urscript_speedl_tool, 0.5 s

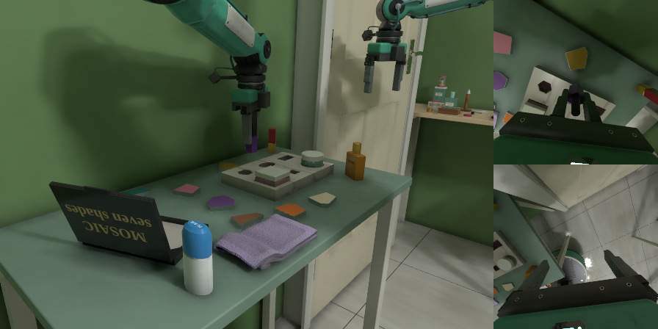R 389 108 1052, 0 100 0, 85 0 52, 110. L 12 214 876, 1 100 1, 42 -1 91, 29. Camera 304, 0 31 95, 100 -1 0

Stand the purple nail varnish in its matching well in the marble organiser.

speedl(in_tool([0.000, -0.001, 0.000, 0.00, 0.00, 0.00]), a=5) # right
rq_move(0) # right
speedl(in_tool([-0.034, -0.138, 0.016, 0.00, -0.01, -0.40]), a=5) # left
rq_move(202) # left
